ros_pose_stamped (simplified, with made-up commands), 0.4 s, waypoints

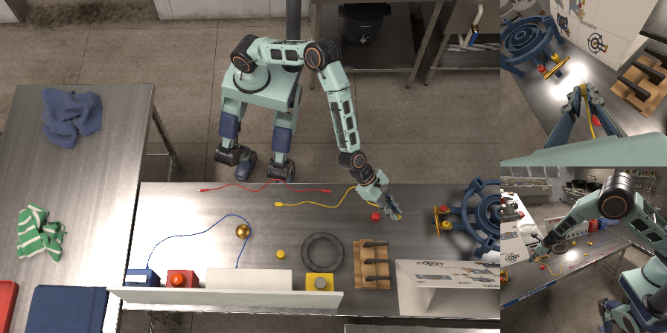R 391 648 104, 19 67 -72, 96 -28 0, 14. Base. Camera 1092 478 1758, -39 -20 -90, -32 94 -7
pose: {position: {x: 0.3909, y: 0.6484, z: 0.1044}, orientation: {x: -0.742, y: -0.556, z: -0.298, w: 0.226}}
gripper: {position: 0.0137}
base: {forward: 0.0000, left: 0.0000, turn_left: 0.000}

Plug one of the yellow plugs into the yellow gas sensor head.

pose: {position: {x: 0.4949, y: 0.5458, z: 0.1052}, orientation: {x: -0.847, y: -0.382, z: -0.335, w: 0.154}}
gripper: {position: 0.0002}
